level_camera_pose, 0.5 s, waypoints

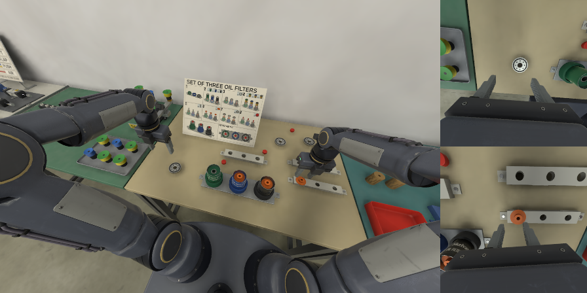R 350 548 303, 0 100 -1, 99 0 -16, 40. L -241 469 381, 0 100 0, 97 0 -25, 77. Base. Camera 621, 0 77 64, 100 0 0
R587637326500600499599500484040 L440617345500600500597500475077 B500500500

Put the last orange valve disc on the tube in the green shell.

R591640326500600500599500484040
